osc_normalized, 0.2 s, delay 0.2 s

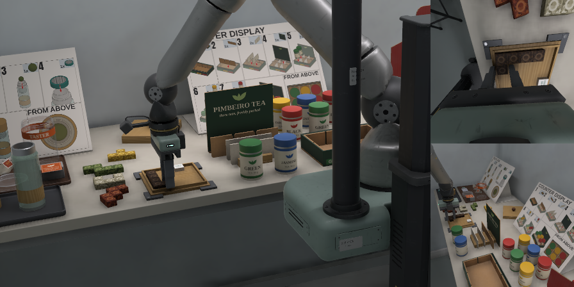R 329 416 29, 1 1 -100, 100 0 1, 30. Camera -1214 718 692, 90 -25 -35, -28 -96 -6

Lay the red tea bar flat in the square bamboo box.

[0.001, 0.000, 0.027, 0.000, 0.000, 0.000, 0.31]
